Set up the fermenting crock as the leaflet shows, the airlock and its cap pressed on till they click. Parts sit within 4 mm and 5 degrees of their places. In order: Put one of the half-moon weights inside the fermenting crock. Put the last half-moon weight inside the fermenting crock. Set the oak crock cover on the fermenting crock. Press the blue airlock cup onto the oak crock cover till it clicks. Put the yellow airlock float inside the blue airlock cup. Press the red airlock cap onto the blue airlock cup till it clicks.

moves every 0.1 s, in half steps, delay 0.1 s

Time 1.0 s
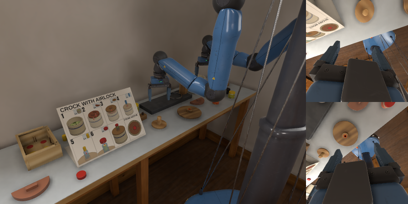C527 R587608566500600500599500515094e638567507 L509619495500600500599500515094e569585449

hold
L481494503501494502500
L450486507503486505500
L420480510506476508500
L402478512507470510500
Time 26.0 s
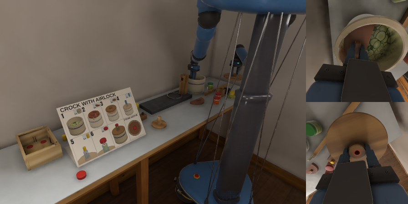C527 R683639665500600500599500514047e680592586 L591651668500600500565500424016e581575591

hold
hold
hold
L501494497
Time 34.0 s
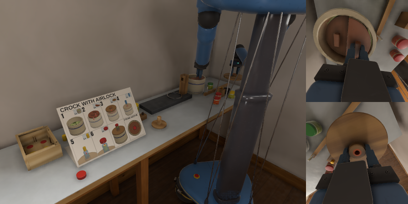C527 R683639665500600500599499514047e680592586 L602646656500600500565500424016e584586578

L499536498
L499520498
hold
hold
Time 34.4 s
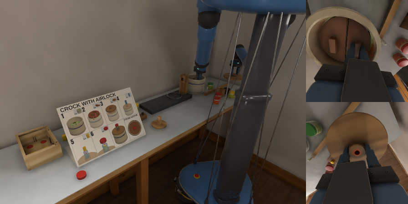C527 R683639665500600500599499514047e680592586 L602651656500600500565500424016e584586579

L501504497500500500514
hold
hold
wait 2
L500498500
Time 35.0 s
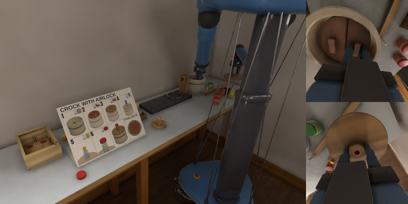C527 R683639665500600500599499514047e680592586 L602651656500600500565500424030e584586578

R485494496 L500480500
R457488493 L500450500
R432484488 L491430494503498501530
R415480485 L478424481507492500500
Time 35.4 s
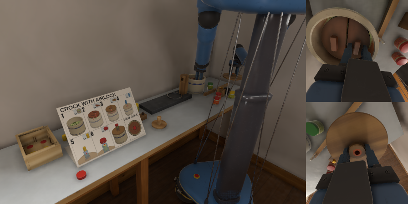C527 R676638664501600500599499514047e677593585 L602644656500600500565500424030e584587577

R408480485 L458430466512488499500
R406480486 L440438454518482498500
R407482491 L430442446522478497500
R405484495 L427444443522478497500
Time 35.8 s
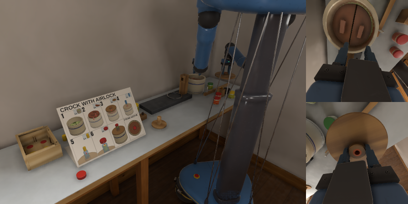C527 R656634661501600500599499514047e669592584 L592629648501599512573508432060e578595564

R405488499499500503500 L425446442519478497500
R406490504 L422452442518476495500
R407492505 L419466441514476495500
R405492506 L414484440507474493500
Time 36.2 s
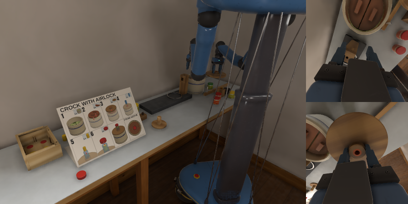C527 R635632661500600500599500514047e660589588 L575618635501596527584514447060e572601548

R414494505 L411502440500474493500
R430494504 L408514439496474493500
R456496503 L409520441494474495500
R484496501 L411522440494472495500
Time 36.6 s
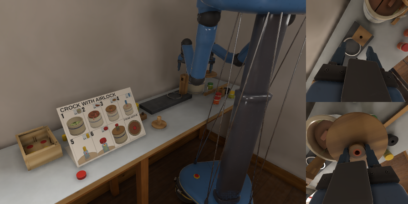C527 R617632662500600500599500514047e653584592 L553620620501596527594508467060e569603538

R500496500500500500500 L411520440494472495500
L412520441494474495500
L412522441494474495500
L409522441492472496500
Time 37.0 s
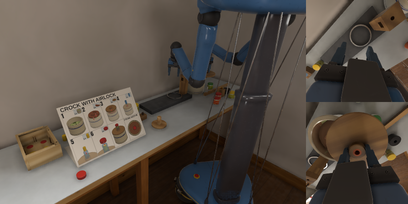C527 R617631662500600500599500514047e653584592 L534624607501597523599502487060e568604532

L406520440492472496500
L407520442492472496500
L409522441492472496500
L409522441493474497500
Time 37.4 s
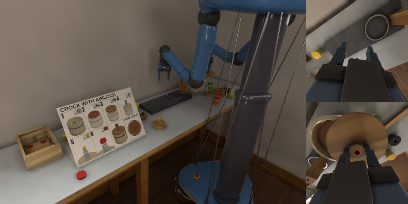C527 R617631662500600500599500514047e653584592 L513629594501598518600497509060e565604532

L409520441493474497500
L407520442493472497500
L407522442492472498500
L406520440492472498500
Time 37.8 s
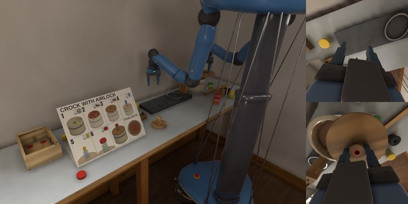C527 R617631662500600500599500514047e653584592 L496633583501599514596495527060e557602534

L409520441494472499500
L409520441494472499500
L409520441492474498500
L409520441492474498500
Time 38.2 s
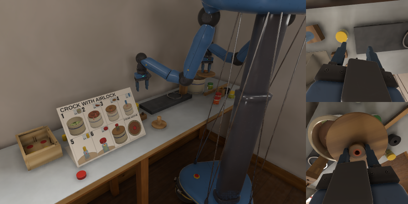C527 R617631662500600500599500514047e653584592 L474638568501600509587495549060e546600535

L406520440493472500500
L406520440493472500500
L407520442493472500500
L409520441494472502500
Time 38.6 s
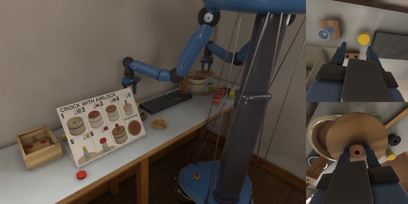C527 R617631662500600500599500514047e653584592 L456643556501600504577496564060e531594535

L418516447494476502500
L435512457494480502500
L457508472497486502500
L480502489
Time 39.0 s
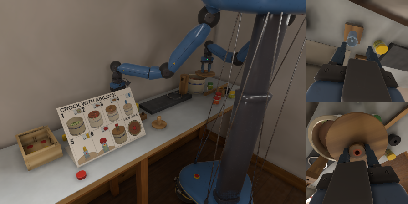C527 R617631662500600500599500514047e653584592 L439647545500600500564499577060e518586533

hold
hold
hold
hold
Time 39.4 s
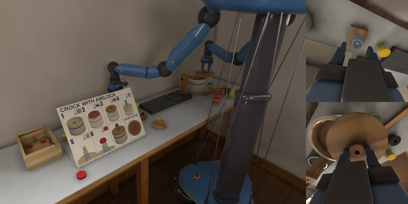C527 R617631662500600500599500514047e653584592 L439646545500600500563500577060e518586533

hold
L500500500
L500500500
hold
hold
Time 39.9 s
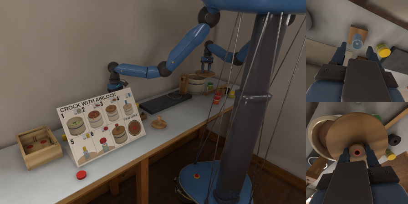C527 R617631662500600500599500514047e653584592 L439647545500600500563500577060e518586533

R473498499
R446498498
R430496499
R427496499
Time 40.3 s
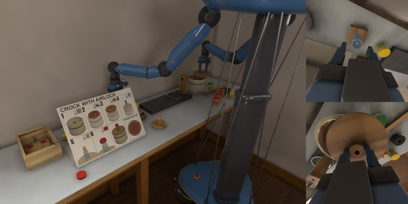C527 R607632662500600500599500514047e647580594 L439647545500600500563500577060e518586533

R438502498
R456510499
R480518499
R496522501
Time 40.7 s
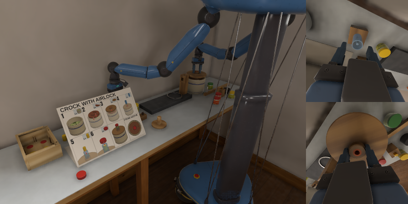C527 R597635662500600500599500514047e641575596 L438647545500600500563500577060e518586533

R502524499
R502518499
R502510499
hold
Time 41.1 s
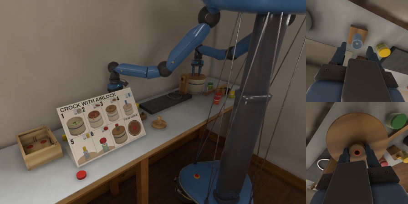C527 R597638662500600500599500514047e641575596 L439647545500600500563500577060e518586533

hold
hold
R500502500500500500517
hold
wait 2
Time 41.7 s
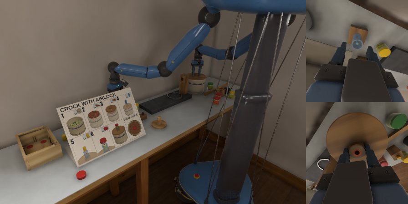C527 R597638662500600500599500514054e641575596 L439647545500600500563500577060e518586533

hold
hold
R501494497 L500502500
R502470496 L500524500
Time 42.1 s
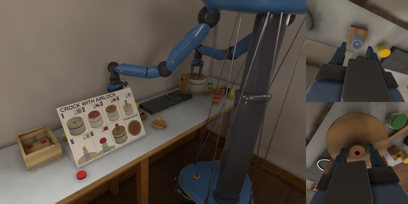C527 R597639662500600500599500514064e641575596 L439647545500600500563500577060e518586533

R505448489 L501544502499500498500
R515466458500496500503 L501552502
R528498423500494500500 L500546500500500500462
R537518405500494500500 L502528499
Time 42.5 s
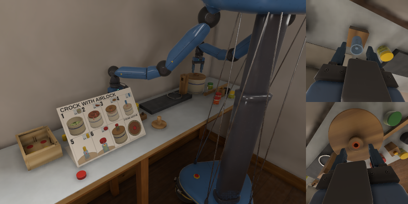C527 R599632656500600500599500516064e646584588 L439656545501600500563500577060e516585533

R537520402500492500500 L502508499
R536522400499492498500
R537524402499494498500
R536524403498494501500
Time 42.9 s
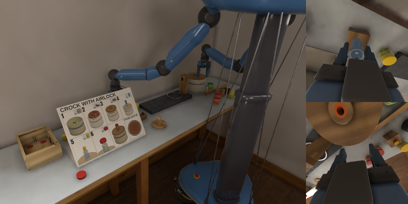C527 R607636634500600501598500521067e656596570 L439659545500600500563500577036e516584533

R536522403498494501500
R534522404499492498500
R535522406499492498500
R537522405500494500500
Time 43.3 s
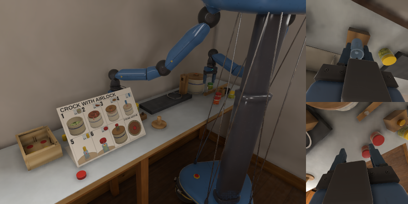C527 R615641613500600501597500526067e668603552 L439659545501600500563500577035e516584534

R536522408500494500500
R529520422497494499500
R522514439497496499500
R512506468
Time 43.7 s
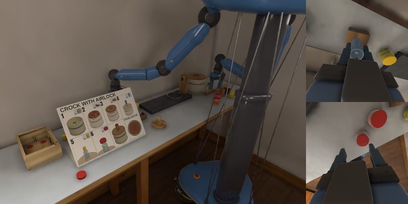C527 R623646593500600500595500531067e680604539 L439659545501600500563500577035e516584533

R503502491
hold
hold
hold
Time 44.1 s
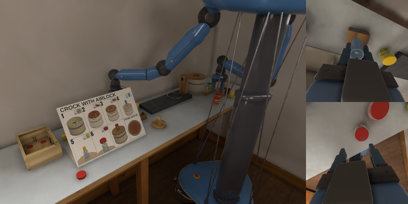C527 R624646592500600500595500531067e681604539 L439659545501600500563500577035e516584533

hold
L500468500
L500436500
L501420497
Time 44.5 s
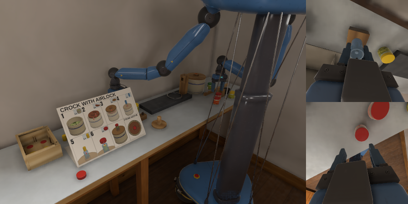C527 R624646592500600500595500531067e681604539 L439650545500600500563500577035e517585533

L506418501500500500500
L530432526504502502500
L555450552507504503500
L568464568508506502500
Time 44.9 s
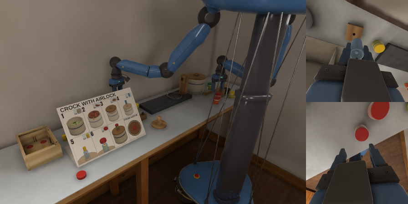C527 R624646592500600500595500531067e681604539 L445637550498600503565499576035e524590534

L574470573510506500500
L577474574511506502500
L575474572509506503500
L575474572508506502500
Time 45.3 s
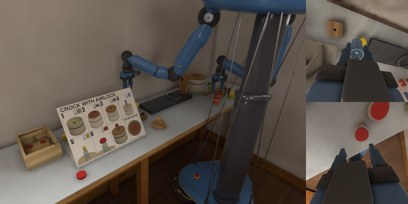C527 R624646592500600500595500531067e681604539 L463630568496599510568495573035e536596537

L575474572510506500500
L577474574511506502500
L577472574511506502500
L577472574509506503500
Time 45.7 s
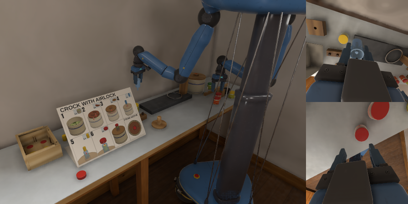C527 R624646592500600500595500531067e681604539 L478624583494598517571492570035e546599539

L574472573509506503500
L574474573511506502500
L573472572511506502500
L575472572509506503500
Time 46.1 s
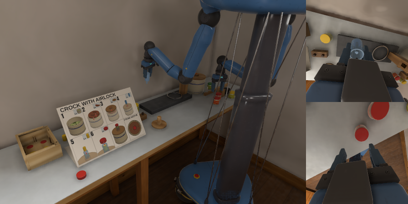C527 R624646592500600500595500531067e681604539 L496617601492596525575489565035e553601541

L575472572511506505500
L573472572511506505500
L573472572509506503500
L574472570509506503500
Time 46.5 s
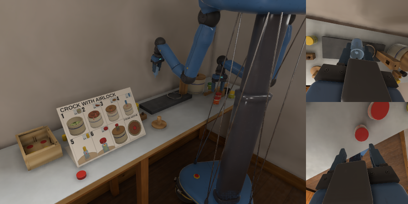C527 R624646592500600500595500531067e681604539 L510612615490594531578488562035e557601544

L574472570509506503500
L573470572511506505500
L575470572511506505500
L578476568507506503500
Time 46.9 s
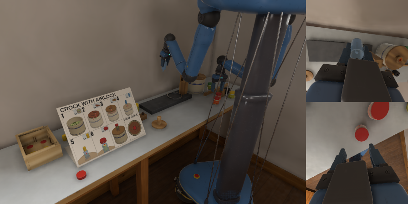C527 R624646592500600500595500531067e681604539 L529605633488591539581486557035e561600550

L578482565504506502500
L585492558497508502500
L591504549490510500500
L595514540484510498500
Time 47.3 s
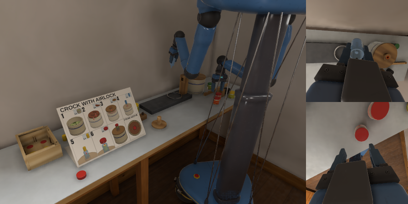C527 R624646592500600500595500531067e681604539 L549604645489593536585490552035e565597559

L596520534480512499500
L596522531479512497500
L596522531478512496500
L597522533478512496500
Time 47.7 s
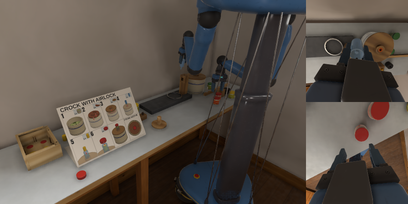C527 R624646592500600500595500531067e681604539 L570610653493598520589497546035e572592570

L597522533478512496500
L596522531479512495500
L593520531481512493500
L580516525484510494500
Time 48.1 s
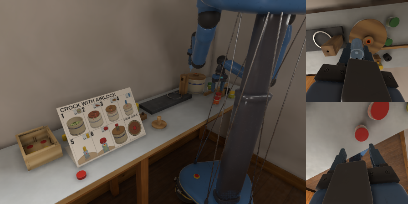C527 R624646592500600500595500531067e681604539 L589614659497600506592500539035e580584582

L558512518487508495500
L531506510
hold
L499500498
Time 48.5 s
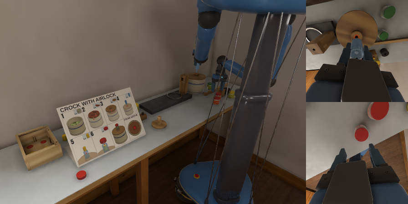C527 R624646592500600500595500531067e681604539 L597616662500600500593500535035e583579587

hold
L500502500
L498514501
L496528501
